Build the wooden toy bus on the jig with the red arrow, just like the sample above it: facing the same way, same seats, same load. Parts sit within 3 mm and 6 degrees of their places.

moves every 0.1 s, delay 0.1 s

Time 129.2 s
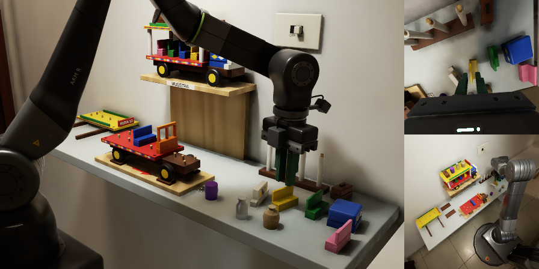C518 R543592447500600500558500418018e464485442

hold
hold
hold
R498508501
R498516501500499500500
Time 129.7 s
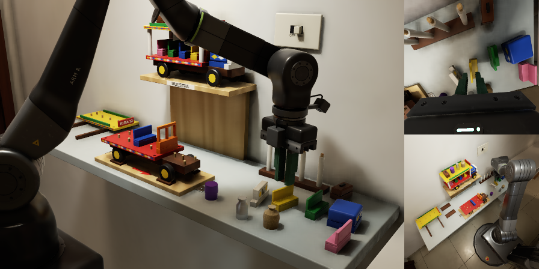C518 R543592447500600500558500418018e464486442

R498519501
R499516500
R499509500
hold
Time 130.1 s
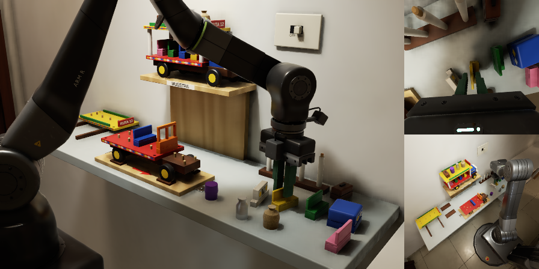C518 R543600448499600500558500419018e468488443

hold
R499499500500500499482
hold
hold
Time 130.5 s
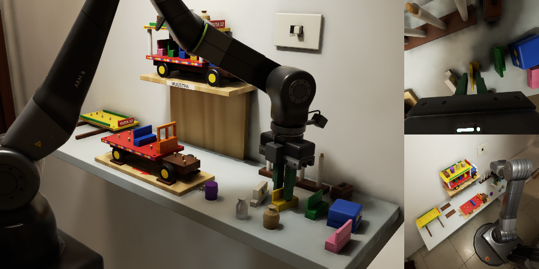C518 R543601448500600500558500419018e467488443

hold
hold
hold
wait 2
R499490500
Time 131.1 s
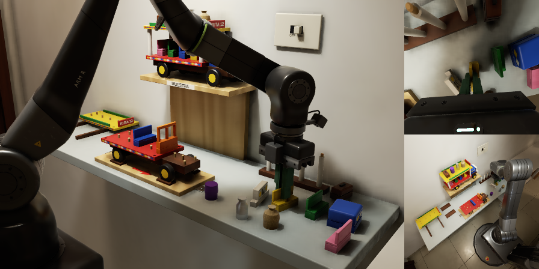C518 R543601448500600500558500419005e467488443

R498479500
R496472501
R492470502
R478468507500498500500
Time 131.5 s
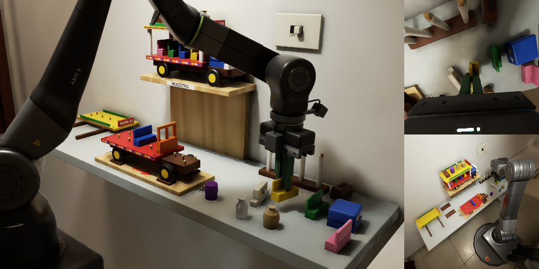C518 R542593448500600500558500419005e463485442

R464467513500497500500
R453467517500496500500
R449468519500496501500
R448469521500496501500
